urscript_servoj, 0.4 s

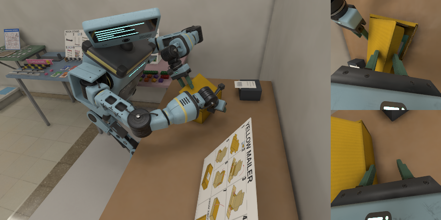R joints 110 20 -74 74 95 -61 -33, 633 16 57, 11 64 -76, 98 -17 0, 60. L joints 133 25 -87 126 72 -91 0, 461 42 142, 49 -9 -87, -85 16 -49, 39. Torso joints 306. Base. Camera 804 -809 720, -40 68 -62, 90 43 -12
servoj([1.9114, 0.3458, -1.2992, 1.2866, 1.6570, -1.0697, -0.5766]) # right
rq_move(116) # right
servoj([2.3237, 0.4405, -1.5190, 2.1979, 1.2498, -1.5884, -0.0002]) # left
rq_move(163) # left
set_torso([0.306])
set_base([0.000, 0.000, 0.0000])

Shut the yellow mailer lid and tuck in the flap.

servoj([1.9106, 0.3467, -1.2997, 1.2907, 1.6580, -1.0709, -0.5760]) # right
rq_move(115) # right
servoj([2.2973, 0.4423, -1.5733, 2.2116, 1.1910, -1.5552, 0.0227]) # left
rq_move(154) # left
set_base([0.000, 0.000, -0.0002])
